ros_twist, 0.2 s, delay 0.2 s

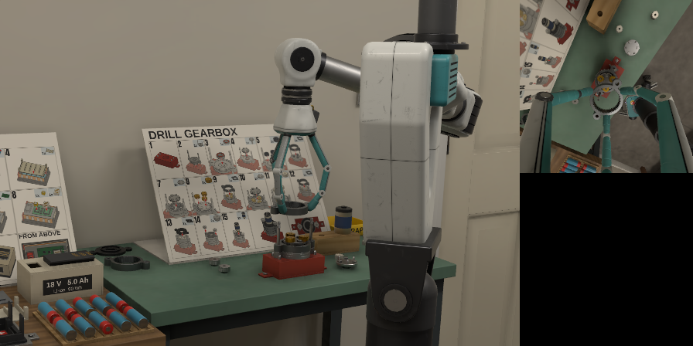R 281 -392 145, 0 0 -100, -76 65 0, 59, tips 0 -35 198, 31 18 199, -32 19 199. Base. Camera -153 1188 500, 30 -94 -18, -95 -31 4

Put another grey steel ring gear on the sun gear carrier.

twist: {linear: {x: -0.006, y: -0.031, z: -0.036}, angular: {x: 0.00, y: 0.01, z: 0.05}}
gripper: {position: 0.044}
thumb: {thumb_x: 0.000, thumb_y: 0.000, thumb_z: 0.000}
index: {index_x: 0.000, index_y: 0.000, index_z: 0.000}
middle: {middle_x: 0.000, middle_y: 0.000, middle_z: 0.000}
cmd_vel: {linear: {x: 0.000, y: 0.000}, angular: {z: 0.00}}
